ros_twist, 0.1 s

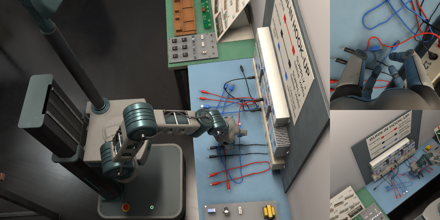R 531 2 70, 28 23 -93, 96 -15 25, 36, tips 0 -28 158, 27 0 157, 0 27 157, -27 0 157. Base. Camera 469 -580 1377, -15 48 -87, 99 3 -16

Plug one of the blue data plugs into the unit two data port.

twist: {linear: {x: -0.020, y: 0.022, z: -0.025}, angular: {x: 0.00, y: 0.00, z: 0.00}}
gripper: {position: 0.035}
thumb: {thumb_x: 0.000, thumb_y: 0.011, thumb_z: -0.008}
index: {index_x: -0.027, index_y: 0.000, index_z: -0.006}
middle: {middle_x: 0.000, middle_y: -0.026, middle_z: -0.007}
ring: {ring_x: 0.020, ring_y: 0.000, ring_z: -0.009}
cmd_vel: {linear: {x: 0.000, y: 0.000}, angular: {z: 0.00}}
